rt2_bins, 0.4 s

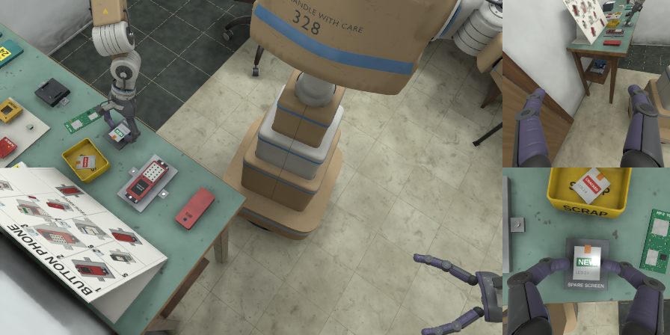R 405 -465 14, 41 -11 -91, -26 -96 -1, 46, tips 0 -32 130, 0 31 131. L 520 387 213, 30 -84 -45, -95 -26 -15, 126, tips 0 75 146, 0 -74 147. Base. Camera 741 45 951, -40 -11 -91, -41 91 7

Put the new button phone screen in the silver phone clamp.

0 128 128 128 128 128 128 203 128 136 128 128 118 128 128 128 128 128 128 128 0 128 128 128 128 128 128 128 128 128
